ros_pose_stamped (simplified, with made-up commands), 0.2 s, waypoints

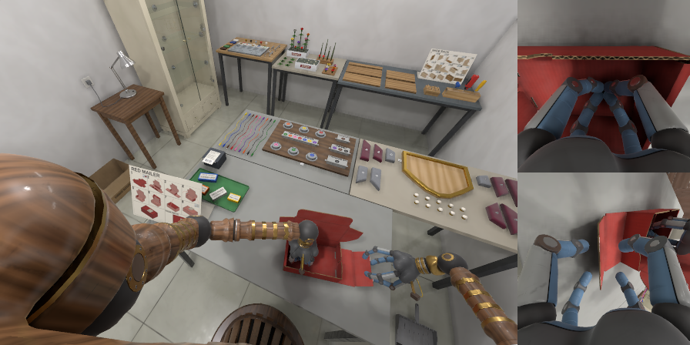R 525 -357 58, -11 68 -73, 62 62 49, 80, tips 0 -50 178, 50 0 178, 0 50 179, -49 0 179. L 474 -50 17, 0 -6 -100, -81 59 -4, 8, tips 0 13 174, 13 0 175, 0 -14 175, -12 0 175. Base. Camera 106 25 1030, 60 24 -76, 36 -93 0
right_pose: {position: {x: 0.5247, y: -0.3572, z: 0.0578}, orientation: {x: -0.286, y: -0.884, z: -0.330, w: 0.169}}
right_gripper: {position: 0.0804}
right_thumb: {thumb_x: 0.0000, thumb_y: -0.0498, thumb_z: 0.1785}
right_index: {index_x: 0.0497, index_y: 0.0001, index_z: 0.1784}
right_middle: {middle_x: -0.0002, middle_y: 0.0503, middle_z: 0.1787}
right_ring: {ring_x: -0.0494, ring_y: -0.0002, ring_z: 0.1787}
left_pose: {position: {x: 0.4741, y: -0.0497, z: 0.0171}, orientation: {x: 0.451, y: -0.892, z: 0.029, w: 0.013}}
left_gripper: {position: 0.0076}
left_thumb: {thumb_x: 0.0000, thumb_y: 0.0134, thumb_z: 0.1742}
left_index: {index_x: 0.0127, index_y: 0.0000, index_z: 0.1755}
left_middle: {middle_x: 0.0001, middle_y: -0.0138, middle_z: 0.1753}
left_ring: {ring_x: -0.0119, ring_y: 0.0002, ring_z: 0.1746}
base: {forward: 0.0000, left: 0.0000, turn_left: 0.000}

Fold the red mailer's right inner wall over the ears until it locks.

right_pose: {position: {x: 0.5211, y: -0.3321, z: 0.0470}, orientation: {x: -0.290, y: -0.896, z: -0.299, w: 0.153}}
right_gripper: {position: 0.0802}
right_index: {index_x: 0.0504, index_y: 0.0001, index_z: 0.1786}
right_middle: {middle_x: -0.0002, middle_y: 0.0493, middle_z: 0.1789}
right_ring: {ring_x: -0.0490, ring_y: 0.0004, ring_z: 0.1785}
left_pose: {position: {x: 0.4752, y: -0.0497, z: 0.0097}, orientation: {x: 0.451, y: -0.892, z: 0.033, w: 0.011}}
left_gripper: {position: 0.0091}
left_thumb: {thumb_x: 0.0000, thumb_y: 0.0154, thumb_z: 0.1762}
left_index: {index_x: 0.0122, index_y: -0.0003, index_z: 0.1751}
left_middle: {middle_x: 0.0001, middle_y: -0.0128, middle_z: 0.1753}
left_ring: {ring_x: -0.0138, ring_y: -0.0004, ring_z: 0.1758}
base: {forward: 0.0001, left: -0.0001, turn_left: 0.000}
